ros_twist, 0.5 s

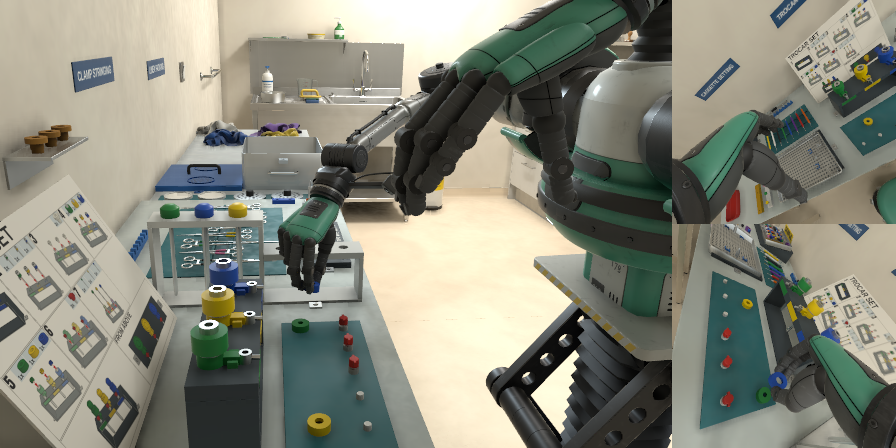R 422 -177 100, 10 5 -99, 57 82 10, 16, tips 15 24 124, 23 56 125, 6 55 125, -10 41 58, -21 41 53. L 323 275 378, 0 0 -100, -100 0 0, 96, tips 15 12 123, 21 -106 124, 4 -106 125, -13 -107 122, -28 -104 102. Base. Camera 476 653 483, -11 -94 -32, -99 11 2

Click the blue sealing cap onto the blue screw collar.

right_twist: {linear: {x: 0.151, y: 0.078, z: 0.145}, angular: {x: 0.25, y: -0.30, z: -0.93}}
right_gripper: {position: 0.002}
right_thumb: {thumb_x: 0.000, thumb_y: 0.000, thumb_z: 0.000}
right_index: {index_x: 0.000, index_y: 0.000, index_z: 0.000}
right_middle: {middle_x: 0.000, middle_y: 0.000, middle_z: 0.000}
right_ring: {ring_x: -0.002, ring_y: 0.003, ring_z: -0.003}
right_little: {little_x: 0.000, little_y: 0.001, little_z: -0.002}
left_twist: {linear: {x: 0.000, y: 0.000, z: 0.000}, angular: {x: 0.00, y: 0.00, z: 0.00}}
left_gripper: {position: 0.096}
left_thumb: {thumb_x: 0.000, thumb_y: 0.000, thumb_z: 0.000}
left_index: {index_x: 0.000, index_y: 0.000, index_z: 0.000}
left_middle: {middle_x: 0.000, middle_y: 0.000, middle_z: 0.000}
left_ring: {ring_x: 0.000, ring_y: 0.000, ring_z: 0.000}
left_little: {little_x: 0.000, little_y: 0.000, little_z: 0.000}
cmd_vel: {linear: {x: 0.000, y: 0.000}, angular: {z: 0.000}}
